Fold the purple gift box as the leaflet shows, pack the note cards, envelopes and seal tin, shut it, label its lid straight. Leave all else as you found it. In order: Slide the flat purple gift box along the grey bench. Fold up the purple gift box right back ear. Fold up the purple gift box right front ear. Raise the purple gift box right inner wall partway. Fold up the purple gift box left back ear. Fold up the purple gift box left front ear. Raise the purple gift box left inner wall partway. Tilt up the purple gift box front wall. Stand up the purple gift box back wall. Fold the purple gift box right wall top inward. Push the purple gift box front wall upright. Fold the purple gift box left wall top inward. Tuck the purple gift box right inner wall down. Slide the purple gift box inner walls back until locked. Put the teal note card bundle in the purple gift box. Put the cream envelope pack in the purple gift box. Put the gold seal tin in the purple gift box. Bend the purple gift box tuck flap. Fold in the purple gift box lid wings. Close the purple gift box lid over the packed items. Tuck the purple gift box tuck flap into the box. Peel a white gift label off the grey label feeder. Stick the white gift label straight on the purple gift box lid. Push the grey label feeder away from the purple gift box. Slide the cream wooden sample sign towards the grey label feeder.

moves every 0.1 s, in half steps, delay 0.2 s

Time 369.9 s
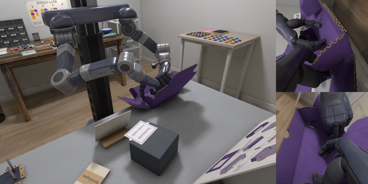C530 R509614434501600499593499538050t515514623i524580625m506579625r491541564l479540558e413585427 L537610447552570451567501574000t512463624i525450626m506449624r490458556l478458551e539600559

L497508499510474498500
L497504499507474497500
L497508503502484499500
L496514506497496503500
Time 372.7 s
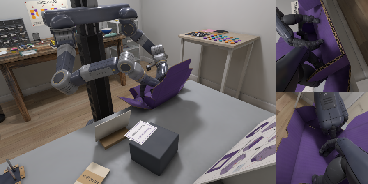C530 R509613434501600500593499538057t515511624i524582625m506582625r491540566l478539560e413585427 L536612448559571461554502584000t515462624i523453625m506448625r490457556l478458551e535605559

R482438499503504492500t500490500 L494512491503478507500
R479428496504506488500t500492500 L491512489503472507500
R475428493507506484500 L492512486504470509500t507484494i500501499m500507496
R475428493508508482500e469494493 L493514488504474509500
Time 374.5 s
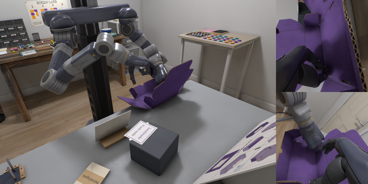C530 R502586431520598506593479531076t515501624i524592625m506592625r491540566l478539560e403582425 L535613446562576480528503596000t514462624i522453624m507447625r490457556l478458551e532607547

R503510486493484505500t500512500i500487500m500488500
R503510486494484502500t500511500i500488500m500488500
R503508486494484502500t500510500i500490500m500488500
R503508486493484503500t500509500i499496500m500495500
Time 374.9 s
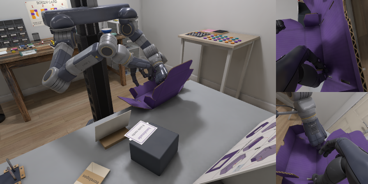C530 R502588428516599503589484542050t515514624i524577625m506580626r491540566l478539560e406580424 L535613446562576480528503596000t514462624i522453624m507447625r490457556l478458551e532607547

R504510488493484503500t500502500i499497500m500495500
R504510488493484505500t500503500
R503510486493484505500i500499500m500497499
R503510486493484503500t501512498i500495499m500494498r499500498l501501498
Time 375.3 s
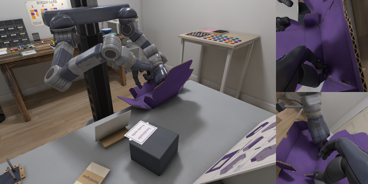C530 R503591425513599500583489555032t515522624i523569625m506570626r491540566l478539560e410577423 L535613446562576480528503596000t514462624i522453624m507447625r490457556l478458551e532607547

R503510486493484503500t500504499i500499500m500497499r499500500l501500500
R504510488495484504500t501512497i500494499m500494498r500500498l501501498
R503512490495484504500t499499501i500499501m500500501r500500501l500500501
R502518488494486502500t500502500i500499500m500499500r501500500
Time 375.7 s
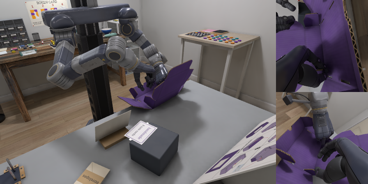C530 R504593422511599497576494565020t516530623i523566625m506565624r490540566l479539559e414574423 L535613446562576480528503596000t514462624i522453624m507447625r490457556l478458551e532607547

R504526488494490502500t499496502i500500501m500500502r500500501
R503538492t500502501i500496500m500497501
R503546497m500497501e497514503
R504536498t500505500i500495500m500495500
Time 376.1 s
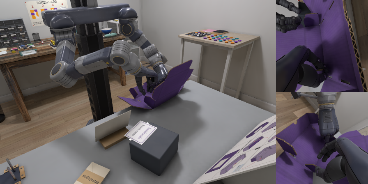C530 R505599419509599494570497571019t515530624i523564625m506564625r490540566l479539560e416575424 L535613446562576480528503596000t514462624i522453624m507447625r490457556l478458551e532607547

R501522497t500505500i500495500m500495500
R502516499t500505500m500495500
R500514500t500504500i500495500m500495500
R500508500t500505500i500495500m500494500
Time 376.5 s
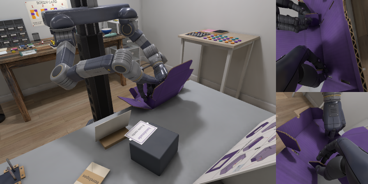C530 R505605419509599494571497571007t515536625i523558625m506558626r490540566l479539560e416577425 L535613446562576480528503596000t514462624i522453624m507447625r490457556l478458551e532607547

Rt500505500i500495500m500494500
Rt500503500i500495500m500498500
Rt501510496i499496498m500495497r500500499l500500499
Rt502521491i498491496m499491494r500500497l500500497
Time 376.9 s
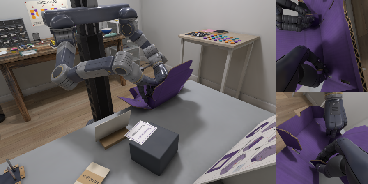C530 R505606419509599494571497571000t515538625i524554626m506554626r490540566l479539560e416577425 L535613446562576480528503596000t514462624i522453625m507447625r490457556l478458551e532607547

Rt503529486i497488494m499487492l501500497
Rt503527487i497488494r500500497
Rt503527487i496487494m498486493r500500497l501501498
Rl501500498
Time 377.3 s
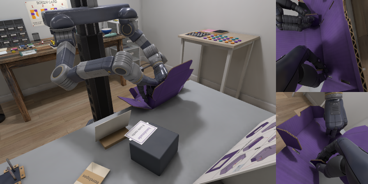C530 R505606419509599494571497571000t516541624i524553625m508553625r490540563l479539557e416578425 L535613446562576480528503596000t514462624i522453624m507447625r490457556l478458551e532607547

Rr500500497l500500498
Rr500500497l500500498
hold
Rm496486492r500501497l500501498
R498498501
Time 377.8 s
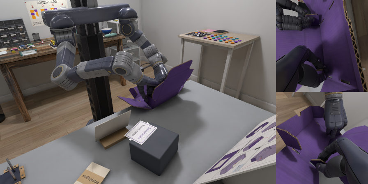C530 R505606419509599494570497571000t516541624i522553625m509553625r490540559l479540554e416578425 L535613446562576480528503596000t514462624i522453624m507447625r490457556l478458551e532607547

hold
Rr499501499l500501499
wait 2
Ri499487495r500501499l500501499 L497514499t504492497m499504498
R498500501499500498500 L497512499t500501500m500501500
L499512498501500502500t500501500i500498500m500498500
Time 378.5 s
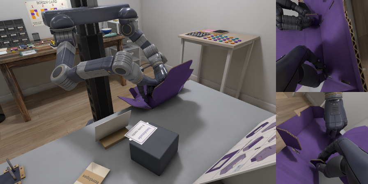C530 R505606419509599494570497571000t516541624i522553625m509553625r490542557l478541552e416578425 L535613446562576480528503596000t514462624i522453624m507447625r490457556l478458551e532607547

R499500503497502499500 L499510498t501502500i500496500m500497500
Ri497489495m496485491r500501500 L502508499500500500500t501502500i501494501m500495500
R497502503497502499500 L503506501t502507500i502484502m500492501r500501502l500501501
R498504505495504498500 Lt502508500i502483502m500493501r500500504l500500503
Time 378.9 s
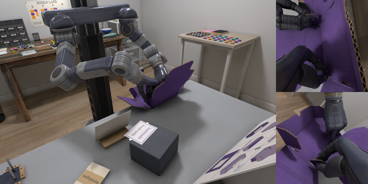C530 R505606419511599494571497570000t516540624i524552625m509552625r490542556l478542551e415578425 L535613445562576479528503596000t512465624i522455623m507446625r490457556l478458551e532607547

R499506507492506497500m498486492 L501502502500502500500t501505500i502480502m500495500r500501504l500501503
R497508510489510494500 L497502503500506500500i502479502r500502507l501502506
R496510512484514492500 L495500504501508497500i501483502m500499500r500502505
R499512513483518490500 L495500504501508497500t500497500i501492502r500501505l501501505
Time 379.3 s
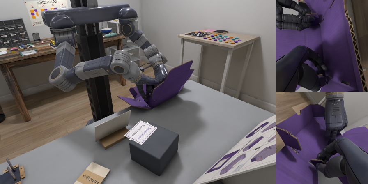C530 R505606420512599490573498568000t516540624i524553625m507552625r490543556l478542551e413579425 L536613446562576479529504596018t515473624i523443623m507438625r490458559l478459553e532607548

R499514513483518490500 L495500504502506499500t501491498i500501500m500502499r500500502l500500502
R499516513483518490500 L496498506502506499500t502481495i499510498m499507497r500500499l500500499
R498518512485518489500 L498498505502508499500t503474491i499515497m499512495r500500497l501500497
R500518511487516488500 L498496505500508500500t502481493m499509497
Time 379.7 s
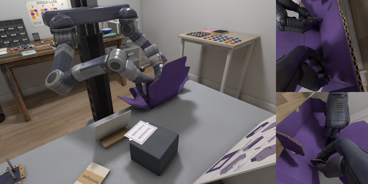C530 R505608422517595474582501558000t516540624i524553625m508552625r490543556l478542551e405586427 L534612447561575475534503594019t515468624i523431625m507438625r490460565l478461559e532607550

R501516508487514490500e480520510 L498496505499506498500t501492497i500504499m500504498r500500497l501499497
R500512504 L497498503t501492497i500502499m500506497r500500497
R499510503497502499500 Lt500496498i500500499m500504498l500500498
Lt500493498i500503500m500507498r500500497l500500498
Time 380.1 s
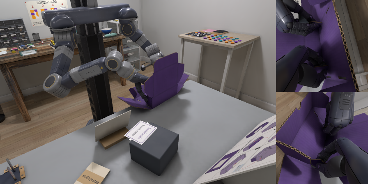C530 R505609423521591464587499549000t516540624i524553625m508552625r490543556l478542551e402590428 L534612447561575473539502592000t517456620i523441623m506443623r490460562l479461556e533607551

Ll500500498
Lr500499497l500499498
Lt499490496i500504499m499508497l500499498
hold
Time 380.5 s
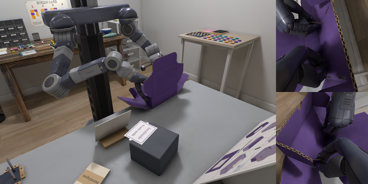C530 R505610424522590462588499548000t516540624i524553625m508552625r490543556l478542551e401590429 L534612447561574472539502592000t517457622i523442624m507444624r490459558l479460553e532607551

Lt499489496i499504499m499508497r500499499l500499499
L501498502
Lr499499499
Li500505498m499509496r499499499
Lt500487494i500506498m499510495
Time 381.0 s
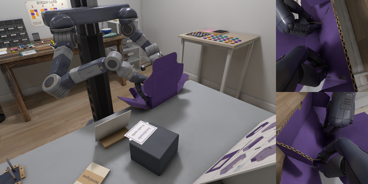C530 R505610424522590462588499548000t516540624i524553625m508552625r490543556l478542551e401590429 L534612447561574472539502592000t516456622i522442624m506444624r490458557l478458551e532607551

Lt501483492i499508497m499512494
R499508498501502502500 L501500497t501481490i499508497m500513493r500499500
L503502492501500502500t501481491m500513494
R498508496501504502500 L504502490
L502500488501500502500
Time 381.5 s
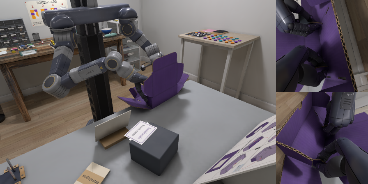C530 R505610424522590462588499547000t516540624i524553625m508552625r490543556l478542551e401590429 L534612447561575473539502592000t517456622i523443624m507444624r490457556l478458551e533607551

R498506494500504500500 L502500488
Rt503528487m497486492 L503502490501500502500t499487495i499504499m498509496r500500499
R498506494501504502500 L501502491t499485493i499505498m498509495
R498506494 L501502491t500483492i499507498m499511494
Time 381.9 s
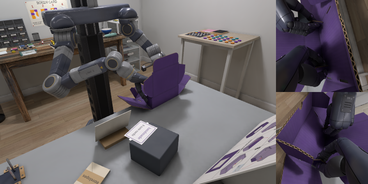C530 R506610423521590462589499546000t516541624i524553625m508552625r490543556l478542551e401590429 L535612445560575473539502592000t517456622i523443624m507445624r490457556l478458551e534606549

Rm501489494 Lt501480490i499508497m500512493
L499502498
Lt501479490i499508497m498513494
Rt504527487m499487493
